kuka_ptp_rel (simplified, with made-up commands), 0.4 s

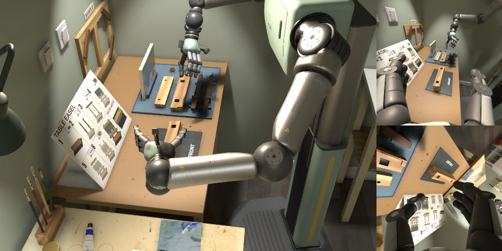R joints -22 59 14 110 -70 8 -18, 394 -323 228, 24 64 -73, -47 73 49, 58, tips 0 -39 145, 23 36 146, 0 36 146, -23 36 146. L joints 46 49 -47 70 -78 53 98, 535 186 356, -7 -99 -15, -100 7 -1, 126, tips 0 76 145, 23 -74 147, 0 -74 147, -23 -74 147. Torso joints 931. Base. Camera 540 1180 1249, -7 -75 -66, -99 12 -3

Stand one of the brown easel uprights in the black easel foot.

R: PTP_REL {A1 -16.66, A2 4.32, A3 8.61, A4 -1.30, A5 0.98, A6 -4.29, A7 -31.58}
R: GRIP(57.8)
L: PTP_REL {A1 0.25, A2 -0.10, A3 -0.23, A4 -0.35, A5 -0.16, A6 0.10, A7 -0.21}
